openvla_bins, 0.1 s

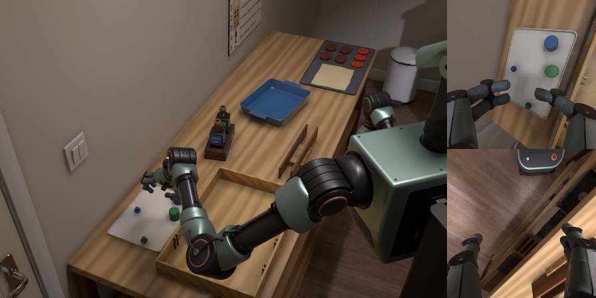R 490 35 1721, 0 78 63, -96 18 -22, 126, tips 0 -75 146, 12 74 147, -12 74 147. L -205 137 1557, -37 46 80, 88 46 14, 35, tips 0 28 130, 12 -24 130, -12 -24 131. Base. Camera 1229, 0 -78 -63

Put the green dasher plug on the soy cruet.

128 128 128 128 128 128 255 128 128 128 128 128 128 128 128 128 123 138 127 127 126 126 65 128 126 127 128 128 128 128 128 128 128 128 128
